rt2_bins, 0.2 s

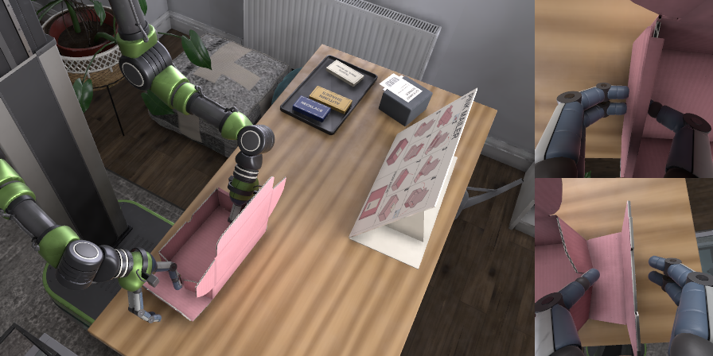R 462 -188 854, 52 2 -85, -3 -100 -5, 66, tips 0 -42 142, 12 41 144, -12 41 144. L 487 129 817, 11 0 -99, -5 -100 0, 4, tips 0 20 129, 12 -2 128, -12 -2 127. Base. Camera 850 -451 1900, -28 53 -80, 86 51 3

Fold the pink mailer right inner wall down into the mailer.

0 128 140 126 121 129 124 138 128 130 126 128 127 127 128 126 127 128 128 128 128 128 128 255 128 128 128 128 128 128 128 128 128 128 128 128
